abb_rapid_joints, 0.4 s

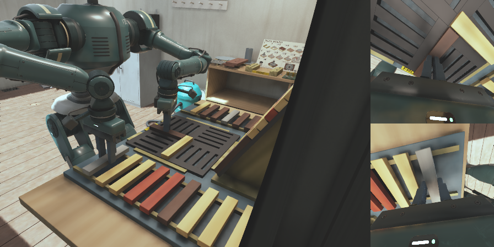R joints 102 64 -120 123 -96 71 -34, 365 -267 55, 0 0 -100, -100 -3 0, 27. L joints 71 14 -84 101 -108 95 -72, 384 -10 52, 0 0 -100, 39 -92 0, 6. Torso joints 384. Base. Camera 827 -626 436, -46 77 -43, 84 54 6
T_ROB_R: MoveAbsJ [102.1,63.7,-119.9,122.6,-95.5,71.1,-33.5], vmax, fine, tool0;
T_ROB_R: g_MoveTo 27.0;
T_ROB_L: MoveAbsJ [70.9,14.4,-83.7,100.8,-107.7,94.7,-72.1], vmax, fine, tool0;
T_ROB_L: g_MoveTo 5.7;
Set_torso [383.8];
Set_base [0.0,0.0,0.0];

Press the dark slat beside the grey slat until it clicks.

T_ROB_R: MoveAbsJ [106.2,61.0,-118.1,124.0,-91.1,74.1,-48.1], vmax, fine, tool0;
T_ROB_R: g_MoveTo 19.0;
T_ROB_L: MoveAbsJ [71.0,14.5,-83.7,100.7,-107.3,94.8,-72.2], vmax, fine, tool0;
T_ROB_L: g_MoveTo 8.0;
Set_torso [381.7];
Set_base [-0.1,0.0,0.0];
